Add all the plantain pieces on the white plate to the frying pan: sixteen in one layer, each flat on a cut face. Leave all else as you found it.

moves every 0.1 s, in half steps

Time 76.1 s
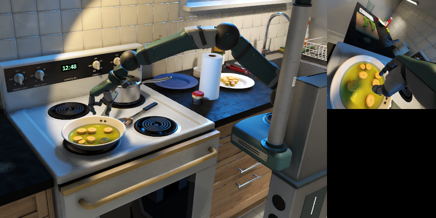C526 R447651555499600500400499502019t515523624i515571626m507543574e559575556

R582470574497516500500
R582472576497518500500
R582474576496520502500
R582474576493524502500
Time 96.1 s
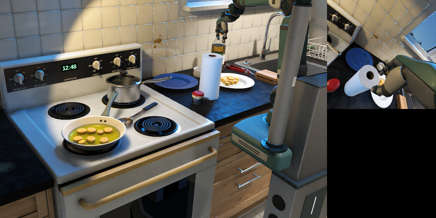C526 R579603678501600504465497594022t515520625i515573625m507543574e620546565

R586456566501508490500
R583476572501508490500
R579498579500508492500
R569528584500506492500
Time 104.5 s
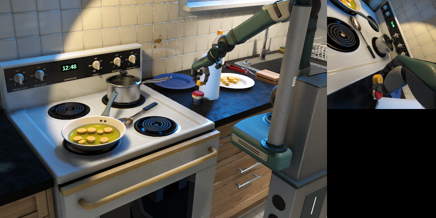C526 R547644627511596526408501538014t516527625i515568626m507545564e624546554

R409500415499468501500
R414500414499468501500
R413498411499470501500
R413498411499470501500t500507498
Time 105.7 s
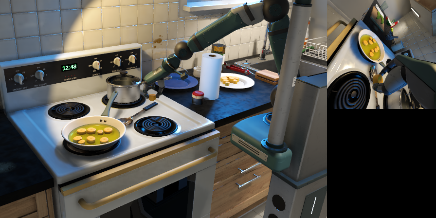C526 R492645580496596527401501483014t516527625i515568626m507545564e600549560

R406510428499484501500
R406514428499484501500
R406518428499484501500
R407520430500486503500
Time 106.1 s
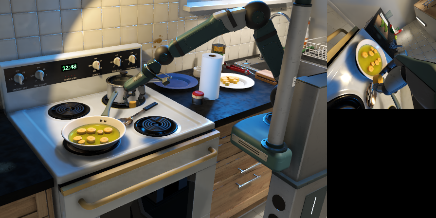C526 R473648566493596527404501473014t516527625i515568626m507545564e584555559

R408522428500486503500
R413524427499486501500t499507499i501492498
R414528425499488501500
R421530429499488501500
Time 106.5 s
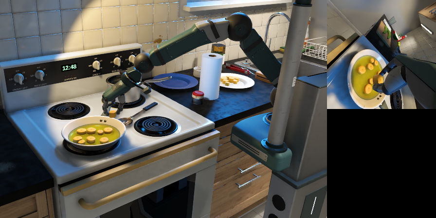C526 R455653552491596526407500464014t515527625i515567626m507545564e569566555

R430530437500490503500
R444528445500492503500
R457524455500494500500
R472518468500496500500
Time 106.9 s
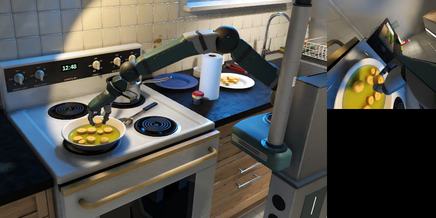C526 R444658542489596525409501459014t515527625i515567626m507545564e558576550

R482512481
R491506489500498503500
hold
hold
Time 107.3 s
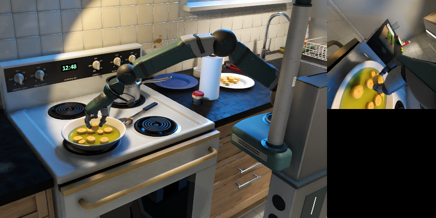C526 R442660540488596525409500458014t515527625i515567626m507545564e556579549

hold
hold
R494504495
R485512486500498500500
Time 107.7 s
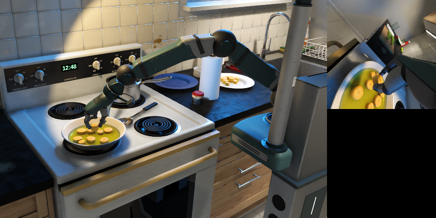C526 R441660539488596525409500458014t515527625i515567626m507545564e556579549

R478530480
R475544477500496500500
R481552482
R490554490t502508498i501493498
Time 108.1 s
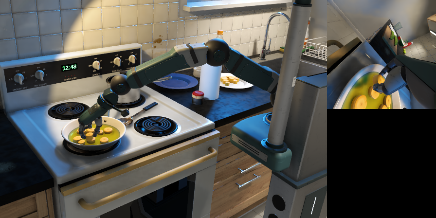C526 R437670535488596525410500456014t515527625i515567626m507545564e551587547

R498548496500500500500
R500538497
R501526499
R500516500t500506499i500495499
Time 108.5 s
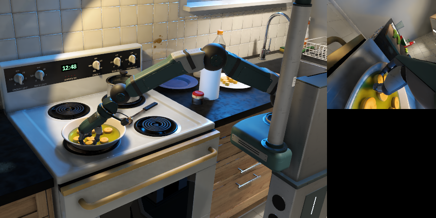C526 R436677535488596525410500456014t516527625i515567625m507545564e548591547

Rt500502500i500498500
Rt500499500i500501500
Rt500497500i500503500
Rt500496500i500504500
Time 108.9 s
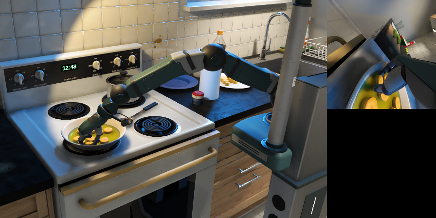C526 R436677535488596525410500456018t515524625i515570625m507545564e548592547

hold
Rt501497500i501502500m500500501
hold
hold
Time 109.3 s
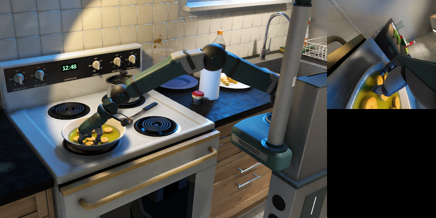C526 R436677535488596525410500456021t516521625i515571625m507545565e548592547

hold
hold
R501488499
R501472499
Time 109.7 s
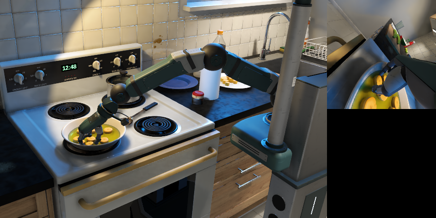C526 R437676535488596525410500456022t516521625i516571625m507545565e548591547

R504450504m500499502
R510432512500502500500t499495499i499505500m500499505
R527424533500504500500t499493499i499507500m500500506
R543422551500508500500m500500506
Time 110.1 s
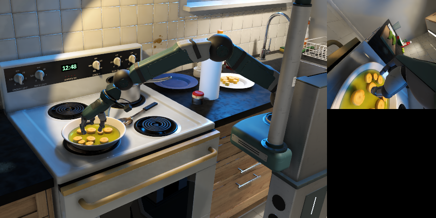C526 R440662539488596525409500458029t515516624i515577625m507544570e553583548

R558432567500510500500t500497500
R563444576500512497500m500500503
R568456583500514497500
R571464585499514499500
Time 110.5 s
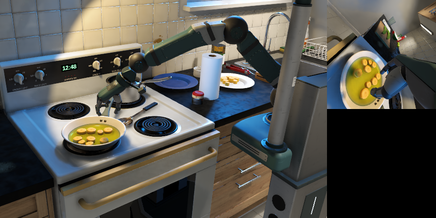C526 R454651555491596525406500466032t515514624i515578625m507544574e565568554

R571468588500516500500
R572470589499516499500
R572472589500518497500
R571474591499518499500
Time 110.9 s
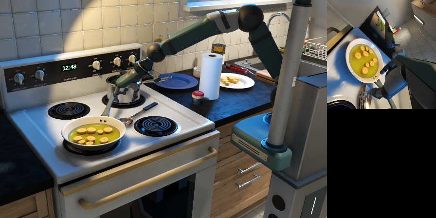C526 R469645573494596526402500478032t515514624i515578625m507544574e579558560

R571474591499520499500
R572474589499522499500
R572474589497522497500
R573474592499522499500
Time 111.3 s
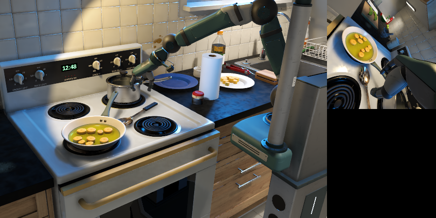C526 R485639590498597525400500493032t515514624i515578625m507544574e591552563

R573474592499524499500
R573474592499524499500
R573474592499526499500
R573474592499526499500
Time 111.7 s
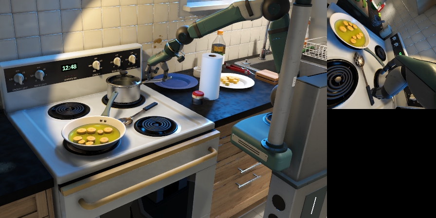C526 R500634609502597523401500511032t515514624i515578625m507544574e602549564

R573472592499526499500
R574472591497528500500
R575472592497528500500
R574472594497528500500
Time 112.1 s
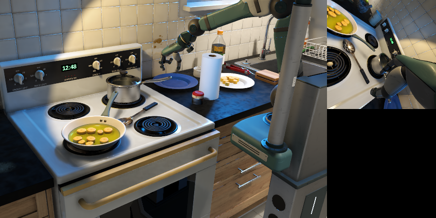C526 R515628626506598520405500531032t515514624i515578625m507544574e609547564

R574472594497528500500
R575472595497528500500
R577474594497528500500
R577474594497528500500
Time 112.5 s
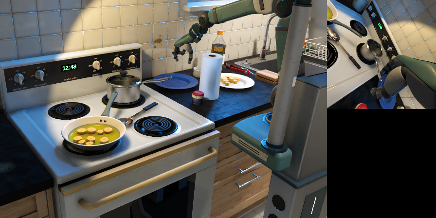C526 R530623644510598516414500550032t515514624i515578625m507544574e613547565

R575472592499528501500
R577474594499528501500
R577476594499528501500
R578476595499528501500
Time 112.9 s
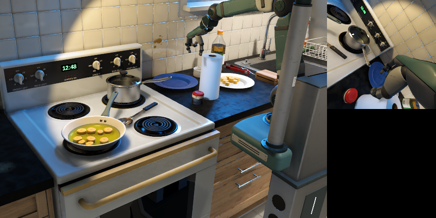C526 R546617663511599512426500567032t515514624i515578625m507544574e614547568

R578478592499526501500
R578480592499526501500
R580482593499526501500
R578484595499524501500
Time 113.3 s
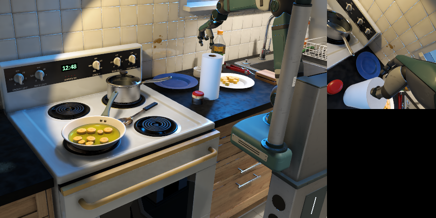C526 R561613681512599508440501580032t515514624i515578625m507544574e613549576

R580490593499524501500
R581494592499524501500
R580500591500522500500
R580508591501520501500
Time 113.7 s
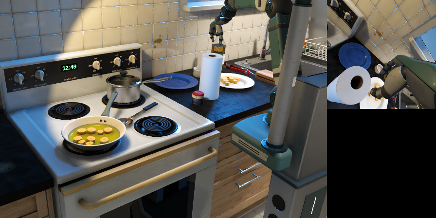C526 R577612700513599505454501589032t515514624i515578625m507544574e613553587

R577518591501520501500
R577528588500518500500
R574538585500516500500
R569548581501516501500
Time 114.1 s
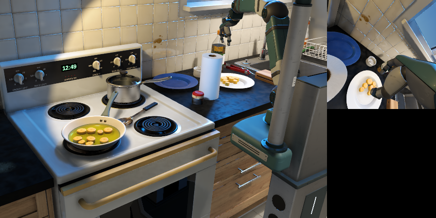C526 R592619718512599502466502594032t515514624i515578625m507544574e614560602

R565558577501514501500
R562564574501512501500
R560570570500512500500
R558576567500510500500
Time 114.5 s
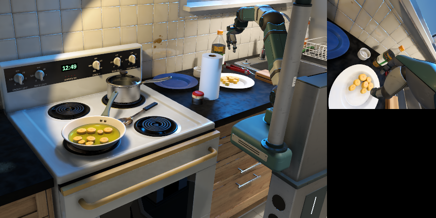C526 R605633733512599501475502597032t515514624i515578625m507544574e617571616

R555580565503508500500
R552582562503508500500
R547576555503508500500
R543570551500506500500
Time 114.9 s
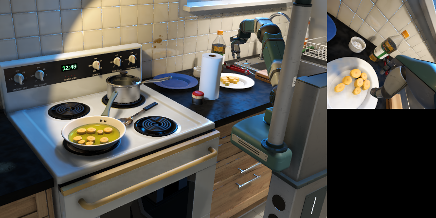C526 R615649746512599501481502598032t515514624i515578625m507544574e621587628

R534558540500504500500
R528548532503504500500
R518530522503502500500
R510516512
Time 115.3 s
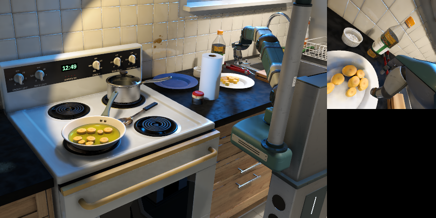C526 R620658752512599501483501599032t515514624i515578625m507544574e623600635

R506508505
hold
hold
hold
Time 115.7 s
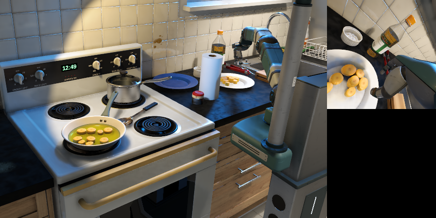C526 R621659752512599501483501599032t515514624i515578625m507544574e623602635

hold
R499504501501498499500
R499510501501494496500
R497524500501490493500
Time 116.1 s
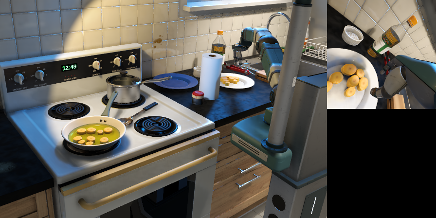C526 R621660752514599502480501598032t515514624i515578625m507544574e623602635

R494538500503488491500
R494552500504488493500
R497562500504490493500
R499560501
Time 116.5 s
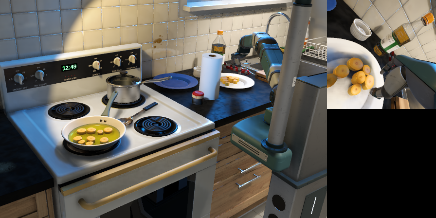C526 R620672753519598505473500596032t515514624i515578625m507544574e622603636

R500552500
R499540499
R499532499
R500522500
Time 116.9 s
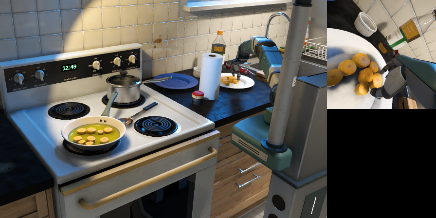C526 R620680753519598506473500596032t515514624i515578625m507544574e622606637

R500514500
R500506500
hold
Rt500506500i500495500
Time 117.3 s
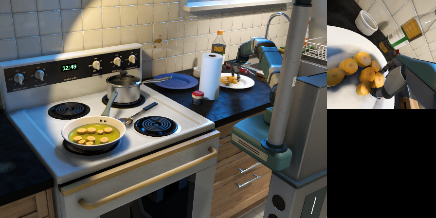C526 R620681753519598506473500596031t515515624i515578625m507544574e622607637

hold
Ri500495500
Rt500504500i500495500
Rt500504500i500495500
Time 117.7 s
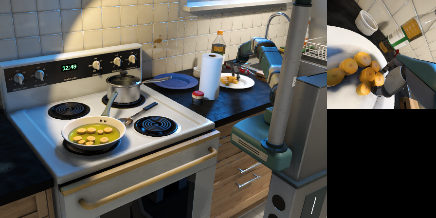C526 R620681753519598506473500596024t515520624i515573625m507544574e622607637

Rt500502500i501497500
Rt500506499i501494499m500500497
hold
Rt500508499i500493499m500500497
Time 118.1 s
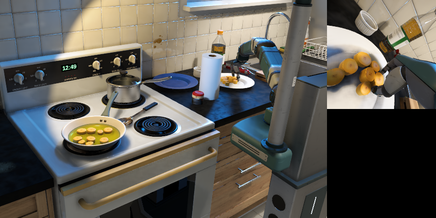C526 R620681753519598506473500596023t515520624i515572625m507544572e622607637

Rm500500497
Rm500500497
Rt501507499m500500497
hold
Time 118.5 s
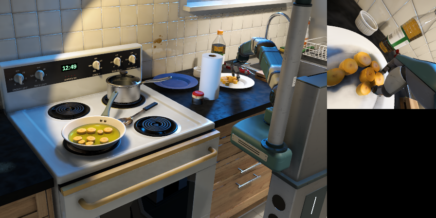C526 R620681753519598506473500596022t515521625i515572626m507544568e622607637

R500498500i501492499m500500497
R500488500
R499474499
R494452495500498500500t500507499m500501498
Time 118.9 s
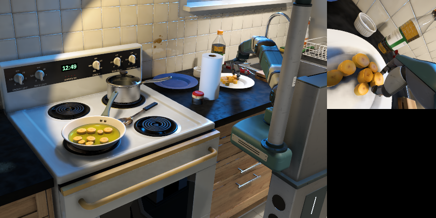C526 R620677752519598506473500596022t515521625i515572626m507544565e622606637

R487434488
R477418478500496500500
R468408470500494500500
R461402463500494500500
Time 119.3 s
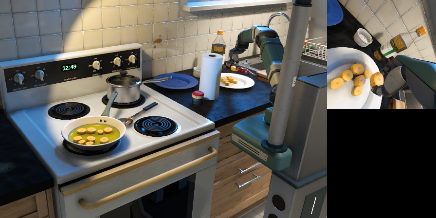C526 R614660748520598507470499595023t515521625i515572626m507545564e620593632

R458404460499494501500
R452406458497492500500
R450410456499492499500
R447412454500492500500
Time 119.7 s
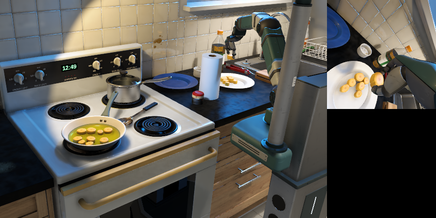C526 R604640739519598508464500593023t515521625i515572626m507545564e617579623

R446414450500492500500
R441418445500490500500
R439426443499488499500
R434434439497488500500
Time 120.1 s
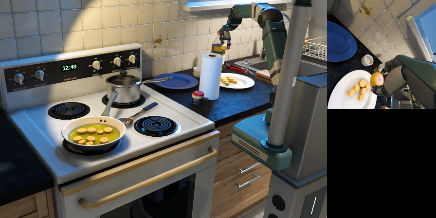C526 R592623727519598509457500590023t515521625i515572626m507545564e614568612

R430440435497488500500
R427450429500486500500
R424460426500484500500
R421470424500484500500
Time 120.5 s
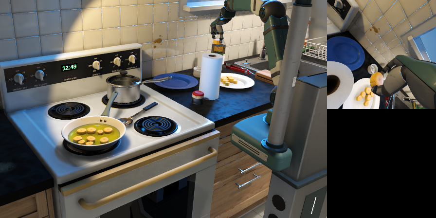C526 R577613712518598511448499585023t515521625i515572626m507545564e611559600

R418480421497482500500
R419490419497482500500
R418498418499482501500
R418506418500480500500
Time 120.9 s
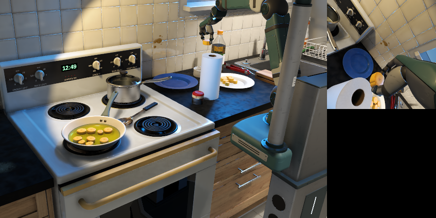C526 R560612695516598513437500577023t515521625i515572626m507545564e609554589

R421512418500480500500
R419518419499480501500
R419522416499480501500
R421526418499480501500
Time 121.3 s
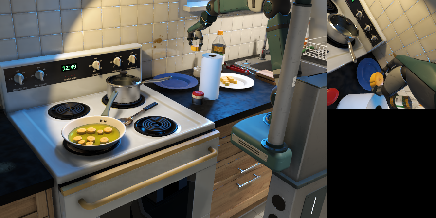C526 R544616678514598516426500567023t515521625i515572626m507545564e608551581

R421528418500478500500
R422530419499478499500
R421532418497478500500
R421532418499480501500
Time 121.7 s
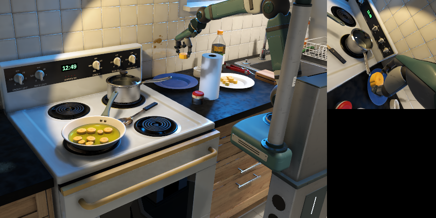C526 R528623662512598517416501555023t515521625i515572626m507545564e606550576

R422534419499478501500
R425534419500478500500
R424534418500478500500
R424532418499478501500
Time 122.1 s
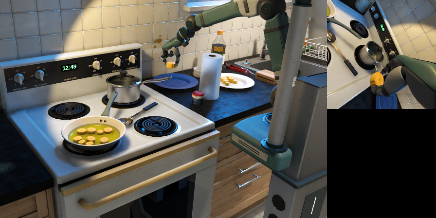C526 R513630646509598519409501540023t515521625i515572626m507545564e602551574

R421532418499480501500
R421532418499478501500
R424530418500478500500
R424528418500480500500
